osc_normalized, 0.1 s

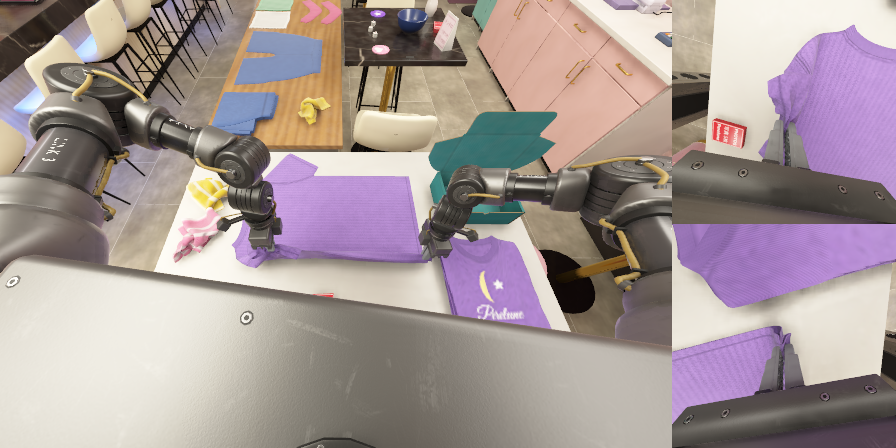R 405 -245 78, -18 -2 -98, -97 -14 18, 5. L 333 229 167, -15 2 -99, 97 18 -14, 4. Base. Head 8 62. Camera 114 9 768, 46 6 -88, 14 -99 0

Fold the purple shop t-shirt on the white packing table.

[0.021, 0.003, -0.004, 0.002, 0.010, -0.001, 0.88, 0.057, 0.010, -0.014, -0.005, 0.011, -0.036, 0.95, 0.000, 0.000, 0.000, 0.000, 0.000]
